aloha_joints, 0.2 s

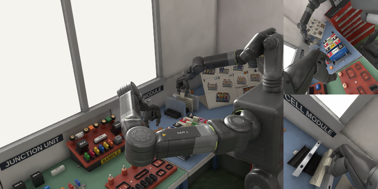R joints 105 41 -113 75 79 -48 42, 648 -269 959, 0 0 -100, 100 1 0, 16, tips 15 25 125, 15 69 126, 6 44 74, -10 40 66, -22 40 59. L joints 105 65 -90 104 126 -75 -52, 408 233 1052, 0 0 -100, -1 100 0, 24, tips 15 -19 124, 15 -74 126, 6 -43 74, -10 -40 66, -22 -39 59. Torso joints 284. Base. Camera -412 1020 1724, 68 -61 -41, -69 -72 -8
[1.831, 1.131, -1.572, 1.807, 2.206, -1.317, -0.901, 0.25, 0.015, -0.019, 0.124, 0.015, -0.074, 0.126, 0.006, -0.043, 0.074, -0.010, -0.040, 0.066, -0.022, -0.039, 0.059, 1.839, 0.713, -1.975, 1.317, 1.376, -0.842, 0.741, 0.17, 0.015, 0.025, 0.125, 0.015, 0.069, 0.126, 0.006, 0.044, 0.074, -0.010, 0.040, 0.066, -0.022, 0.040, 0.059, 0.284, 0.000, 0.000, 0.000]

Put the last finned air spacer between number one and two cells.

[1.830, 1.131, -1.572, 1.807, 2.206, -1.317, -0.901, 0.26, 0.015, -0.018, 0.125, 0.015, -0.074, 0.126, 0.006, -0.043, 0.073, -0.010, -0.040, 0.066, -0.021, -0.039, 0.059, 1.839, 0.713, -1.975, 1.317, 1.376, -0.842, 0.741, 0.01, 0.016, 0.033, 0.122, 0.016, 0.062, 0.123, 0.006, 0.044, 0.071, -0.010, 0.040, 0.063, -0.021, 0.040, 0.057, 0.284, 0.000, 0.000, 0.000]
